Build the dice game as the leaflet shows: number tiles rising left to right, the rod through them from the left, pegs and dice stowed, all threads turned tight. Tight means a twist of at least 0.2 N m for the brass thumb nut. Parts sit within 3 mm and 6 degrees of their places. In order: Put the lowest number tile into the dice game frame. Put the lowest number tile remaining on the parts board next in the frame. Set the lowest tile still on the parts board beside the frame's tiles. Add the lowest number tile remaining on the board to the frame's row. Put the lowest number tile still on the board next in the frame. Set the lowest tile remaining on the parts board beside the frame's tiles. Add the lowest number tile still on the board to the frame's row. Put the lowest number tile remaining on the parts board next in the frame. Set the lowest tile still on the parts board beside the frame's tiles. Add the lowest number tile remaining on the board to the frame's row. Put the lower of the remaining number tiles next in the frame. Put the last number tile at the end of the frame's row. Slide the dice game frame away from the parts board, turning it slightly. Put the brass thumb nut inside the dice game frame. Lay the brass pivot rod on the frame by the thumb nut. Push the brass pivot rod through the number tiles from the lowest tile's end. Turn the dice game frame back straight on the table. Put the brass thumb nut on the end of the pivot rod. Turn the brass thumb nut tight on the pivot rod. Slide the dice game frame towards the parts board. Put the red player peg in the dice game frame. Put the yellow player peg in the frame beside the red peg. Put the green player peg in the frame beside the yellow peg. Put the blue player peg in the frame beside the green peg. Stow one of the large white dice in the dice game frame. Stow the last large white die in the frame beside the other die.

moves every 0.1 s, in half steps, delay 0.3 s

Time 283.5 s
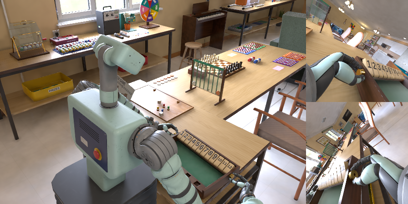C530 R600730475439501580575534557004t502527605i523550605m506538558e544700399 L536730559559521422420500439015t513476604i520448605m505448605e444669567

Rt513515495
Rt512516494i495484493
hold
Rt510518494
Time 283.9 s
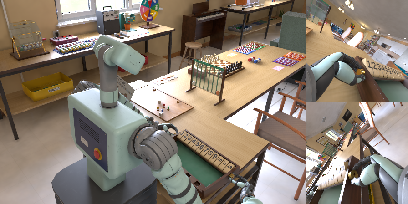C530 R600730475439501580575534557008t506525605i520552606m506538559e544700399 L536730559559521422420500439015t514476604i520448605m505448605e444669567

Rt503500500i498500500
Rt501497500i499503500
Rt500496499i499504499
Rt498497499i503503499
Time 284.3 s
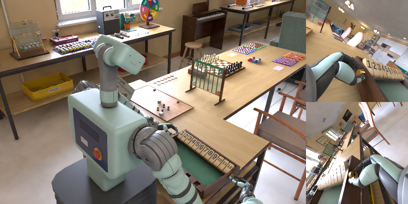C530 R600730475439501580575534557011t513523605i513554605m506538559e544700399 L536730559559521422420500439015t514476604i520448605m505448605e444669567

Rt492499500i508500500
Rt487503500i512497500
Rt487506500i512494500
Rt493508500i506493500
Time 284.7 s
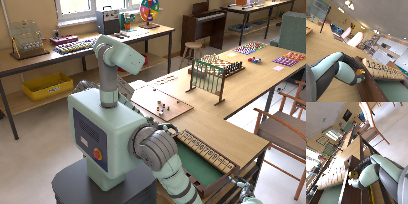C530 R600730475439501580575534557017t512519604i514559605m506538559e544700399 L536730559559521422420500439015t513476604i520448605m505448605e444669567

Rt503512499i498489498 Lt500487496
Rt511516498i493484495
Rt513516497i492484494
Rt514510498i493487495
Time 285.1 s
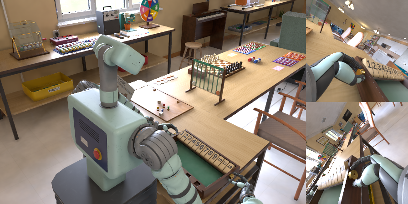C530 R600730475439501580575534557007t498525604i527552605m506538559e544700399 L536730559559521422420500439015t513476604i520448605m505448605e444669566

Rt514510498
Rt514511497i493487494
Rt513513496i493486494
Rt513514495
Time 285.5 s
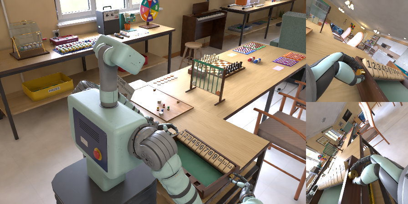C530 R600730475439501580575534557003t502528604i524550605m506538559e544700399 L536730559559521422420500439015t513476604i520448605m505448605e444669567

Rt513515494i495485493
Ri496484493
Rt511518494
Ri498483494
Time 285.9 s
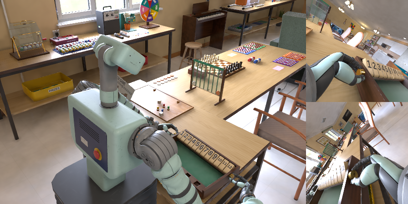C530 R600730475439501580575534557008t506524604i520552606m506538559e544700399 L536730559559521422420500439015t513476604i520448605m505448605e444669567

Rt503498500i497502500
Rt501495500i498505500
Ri501504500
Rt495498500i506501500
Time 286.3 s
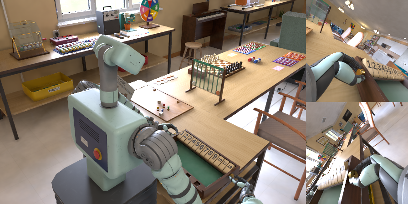C530 R600730475439501580575534557011t512523605i513555605m506538559e544700399 L536730559559521422420500439015t513476604i520448605m505448605e444669567

Rt489502500i510498500
Rt486506500i512495500
Rt490507499i509493499
Rt499510499i502491498
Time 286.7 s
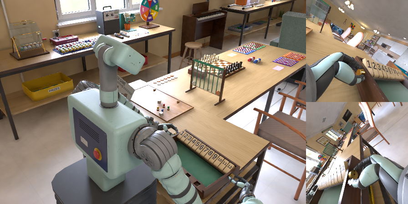C530 R600730475439501580575534557017t510519605i516558606m506538559e544700399 L536730559559521422420500439015t513476604i520448605m505448605e444669567

Rt508514499i495486497
Rt513516498i492484495
Rt514510499i492487496
Rt514510498i493487494
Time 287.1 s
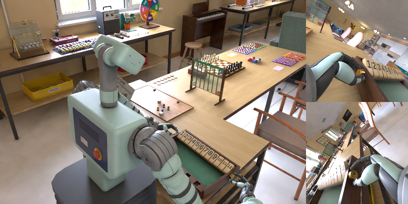C530 R600730475439501580575534557004t500527604i526550604m506538559e544700399 L536730559559521422420500439015t513476604i520448605m505448605e444669566

Rt513511497i493487494
Rt513513496
Rt513514495i494486493
Ri495485493
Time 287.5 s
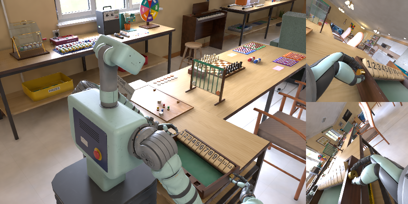C530 R600730474439501580575534557005t503526605i523551606m506538559e544700399 L536730559559521422420500439015t513476604i520448605m505448605e444669567

Rt512516494
Rt511517494i497483494
Rt510518494
Rt503499500i496501500
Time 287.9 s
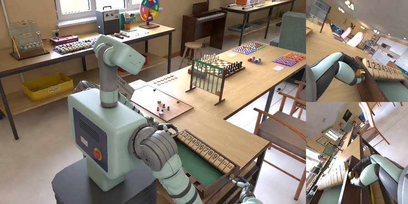C530 R600730475439501580575534557009t507524605i518553605m506538559e544700399 L536730559559521422420500439015t513476604i520448605m505448605e444669567

Rt501496500i498503500
Rt500495499i499504499
Rt497497499i504502499
Rt491500500i509500500
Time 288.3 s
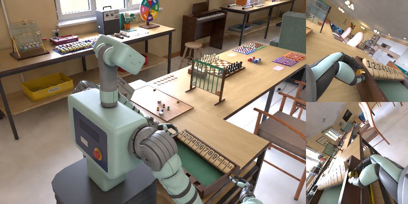C530 R600730475439501580575534557012t512522605i513556606m506538559e544700399 L536730559559521422420500439015t513476604i520448605m505448605e444669567

Rt487504500i512496500
Rt488507500i511494500
Rt495509500i505492499
Rt505512500i497488498
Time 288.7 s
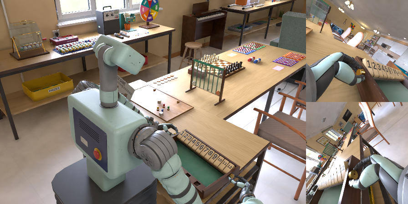C530 R600730475439501580575534557016t507519604i519558605m506538559e544700399 L536730559559521422420500439015t513476604i520448605m505448605e444669567

Rt512516498i492484495
Rt515511498
hold
Ri493487495
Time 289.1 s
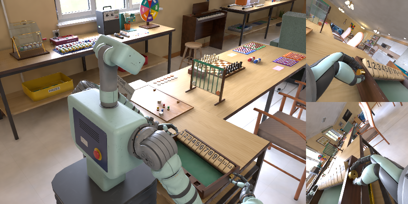C530 R600730475439501580575534557003t500528605i525550605m506538559e544700399 L536730559559521422420500439015t513476604i520448605m505448605e444669566

Rt513512497i493486494
Rt513513496
Rt513515495i494485493
Rt513516494
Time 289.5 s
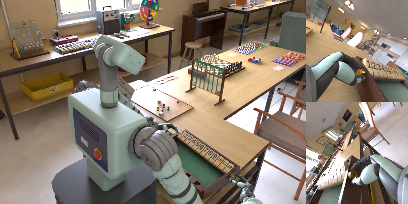C530 R600730475439501580575534557005t504526605i523551605m506538559e544700399 L536730559559521422420500439015t513476604i520448605m505448605e444669567

hold
hold
Rt503500499i496500499
Rt503497500i497502500
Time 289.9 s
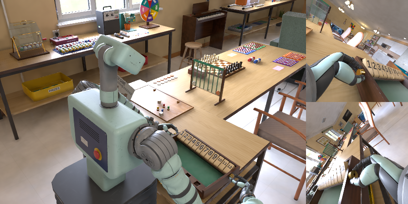C530 R600730475439501580575534557010t509523605i517554606m506538559e544700399 L536730559559521422420500439015t513476604i520448605m505448605e444669567

Rt502495500i498504500 Lt500488497
Rt499497500i501503500
Rt493499500i506501500
Rt488503500i511497500
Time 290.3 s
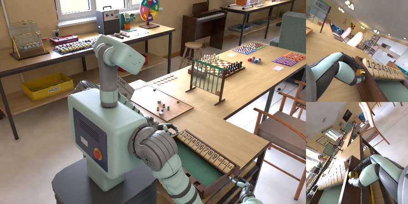C530 R600730475439501580575534557014t512521604i513556605m506538559e544700399 L536730559559521422420500439015t513476604i520448605m505448605e444669567

Rt487506500i512494500
Rt492507499i508493499
Rt501510499i500490498
Rt510515498i494486496
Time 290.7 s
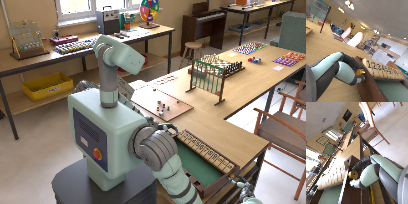C530 R600730475439501580575534557015t504520605i522557606m506538559e544700399 L536730559559521422420500439015t513476604i520448605m505448605e444669567

Rt513516497i492484494
Rt514510499i493487495
Rt513510498
Rt513511497i492487494
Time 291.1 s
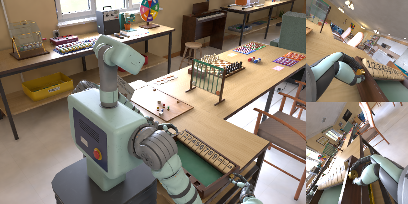C530 R600730475439501580575534557002t501528604i525549605m506538559e544700399 L536730559559521422420500439015t512476604i520448605m505448605e444669567

Rt513512496
Rt513514495i493486493
Rt513515495
Rt512516494
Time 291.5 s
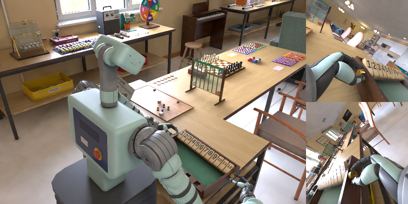C530 R600730475439501580575534557005t504526604i523550605m506538559e544700399 L536730559559521422420500439015t513476604i520448605m505448605e444669567

Ri497484494
Rt509518494
Rt503498500i496502500
Rt501496500i499504500
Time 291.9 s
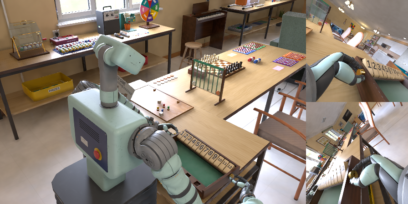C530 R600730475439501580575534557009t509524604i517553605m506538559e544700399 L536730559559521422420500439015t513476604i520448605m505448605e444669567

Rt500495500i501504500
Rt496497500i505502500
Rt490501500i510499500
Rt486505500i512495500
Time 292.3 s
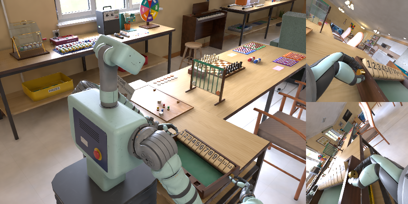C530 R600730475439501580575534557014t513521604i513557605m506538559e544700399 L536730559559521422420500439015t513476604i520448605m505448605e444669567

Rt488507500i510494500
Rt497509500i503492499
Rt507513499i496487497
Rt513516497i492484494
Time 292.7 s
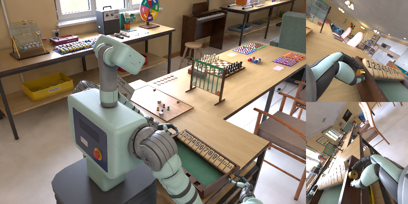C530 R600730475439501580575534557013t501521605i524555606m506538559e544700399 L536730559559521422420500439015t513476604i520448605m505448605e444669567

Rt514510498
Rt514510498i493487495
Ri492487494
Rt513512497
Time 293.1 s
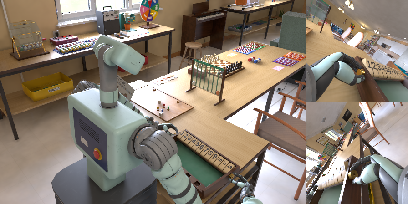C530 R600730475439501580575534557002t501528605i525549605m506538559e544700399 L536730559559521422420500439015t512476604i520448605m505448605e444669566

Rt513514495
Ri495485493
Rt512516494
Rt511517494i496484493
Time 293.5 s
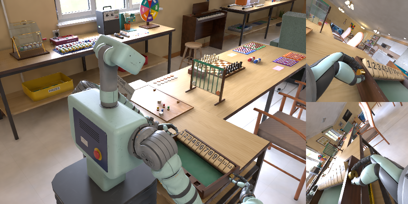C530 R600730475439501580575534557007t505525605i521552605m506538559e544700399 L536730559559521422420500439015t513476604i520448605m505448605e444669567

Rt510518494
Rt503499500i497500500
Rt501497499i499503500
Rt500496499i500504500
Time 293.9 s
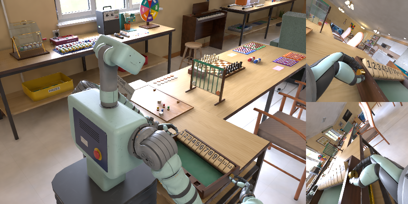C530 R600730475439501580575534557010t511523605i514554605m506538559e544700399 L536730559559521422420500439015t513476604i520448605m505448605e444669567

Rt498497500i503503500
Rt493499500i508500500
Rt488503500i512496500
Rt487506500i512494500
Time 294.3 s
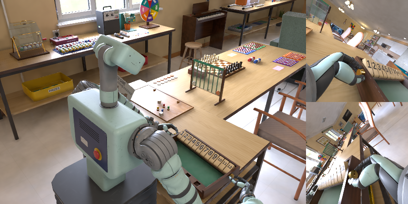C530 R600730475439501580575534557015t513520604i513558605m506538559e544700399 L536730559559521422420500439015t513476604i520448605m505448605e444669567

Rt493508500i506493499
Rt502512500i498489498
Rt510516498i492485495
Rt513516497i492484494
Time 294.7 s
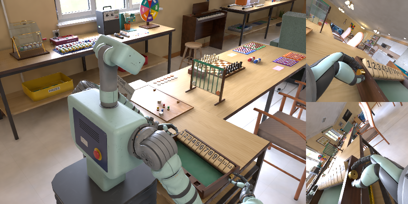C530 R600730475439501580575534557011t500522605i526554606m506538559e544700399 L536730559559521422420500439015t513476604i520448605m505448605e444669566

Rt514510498i493487495
Rt514510498
Rt514511497i493487494
Rt513513496
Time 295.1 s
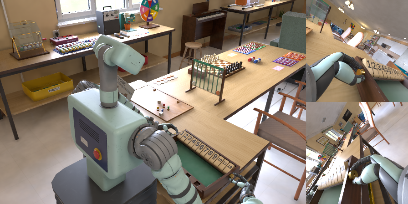C530 R600730475439501580575534557003t502528605i525550605m506538559e544700399 L536730559559521422420500439015t512476604i520448605m505448605e444669566

Rt513515495i494485493
Rt513516494
hold
Ri498483494
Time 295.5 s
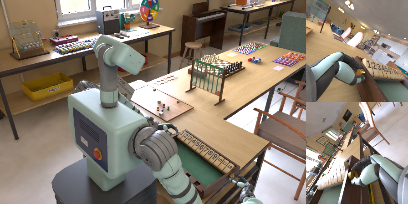C530 R600730475439501580575534557007t505525605i521552605m506538559e544700399 L536730559559521422420500439015t513476604i520448605m505448605e444669567

hold
Rt502498500i497502500
Rt501495499i499504499
Rt499496499i500504499
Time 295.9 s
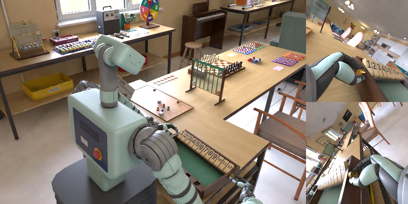C530 R600730475439501580575534557010t511523605i514554605m506538559e544700399 L536730559559521422420500439015t513476604i520448605m505448605e444669567

Rt495498500i506502500
Rt489502500i510498500
Rt487505500i513494500
Rt490507500i509493500
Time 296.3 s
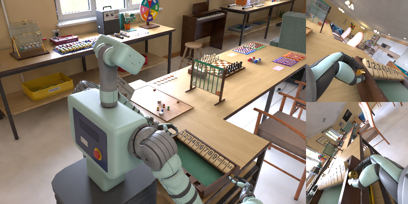C530 R600730475439501580575534557016t512519604i513558605m506538559e544700399 L536730559559521422420500439015t513476604i520448605m505448605e444669567

Rt499510500i502491499
Rt508514499i494487497
Rt512516497i491484494
Rt514510498i493487495
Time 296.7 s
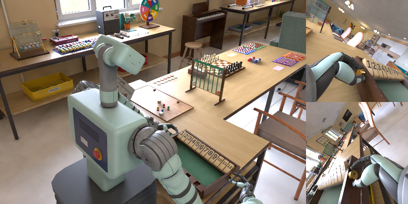C530 R600730475439501580575534557009t499524604i527553605m506538559e544700399 L536730559559521422420500439015t513476604i520448605m505448605e444669566

Rt514510498
hold
Rt513513497i493486494
Rt513514495i493486493
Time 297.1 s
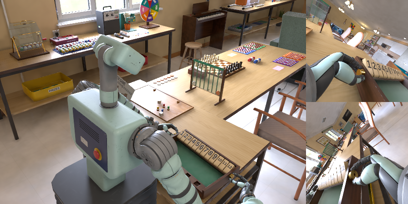C530 R600730475439501580575534557004t502527605i524550605m506538559e544700399 L536730559559521422420500439015t513476604i520448605m505448605e444669566

hold
Rt513516494i496484493
hold
Rt511518494
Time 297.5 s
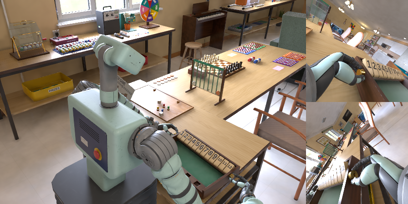C530 R600730475439501580575534557008t505525605i520552605m506538559e544700399 L536730559559521422420500439015t513476604i520448605m505448605e444669567

Rt504499500i496501500
Rt503496500i497504500
Rt501495500i498504500
Rt497497499i503502499
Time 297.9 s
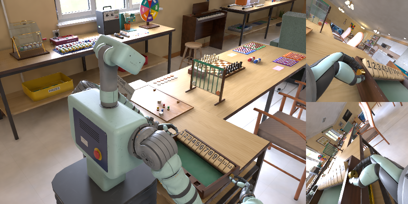C530 R600730475439501580575534557010t511523605i515554605m506538559e544700399 L536730559559521422420500439015t513476604i520448605m505448605e444669567

Rt491500500i509500500
Rt487504500i512496500
Rt488507500i511494500
Rt495509499i505492499
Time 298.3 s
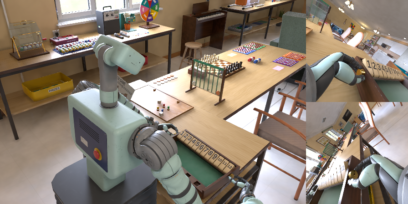C530 R600730475439501580575534557017t511519604i515558605m506538559e544700399 L536730559559521422420500439015t513476604i520448605m505448605e444669566

Rt505512499i497488498
Rt512516498i492484495
Rt514511499i492487495
Lt501487496i499507498m499505499
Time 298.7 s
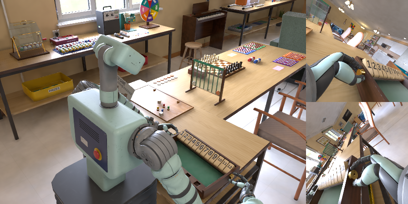C530 R600730475439501580575534557006t499526604i527551605m506538559e544700399 L536730559559521422420500439015t513476604i520448605m505448605e444669566

Rt513511498
Rt513512496i494487494
Rt513513496
Rt513514494i494485493
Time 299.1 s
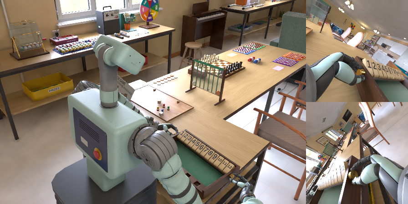C530 R600730475439501580575534557005t503527605i523550605m506538559e544700399 L536730559559521422420500439015t513476604i520448605m505448606e444669567

Rt512516494
Rt511517494
Rt509518494i499483494
Rt503500500i498500500
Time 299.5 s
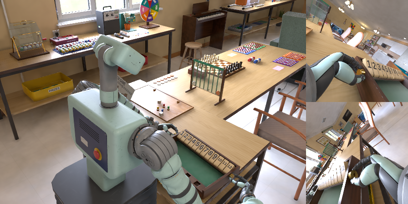C530 R600730475439501580575534557009t508524605i518553605m506538559e544700399 L536730559559521422420500439015t514476604i520448605m504448606e444669567

Rt501497500i498502500
Rt501495499i500504499
Rt499496499i502503499
Rt493499500i506501500
